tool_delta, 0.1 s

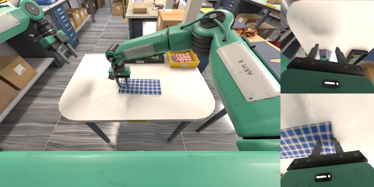R -107 476 442, 5 100 -1, -100 5 4, 42. L -365 320 484, 37 92 -13, 16 7 98, 59. Base. Head 0 52. Camera 490, 0 79 61, 100 0 0

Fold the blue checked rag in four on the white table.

R500500504500500500501 L500500500 B500500500
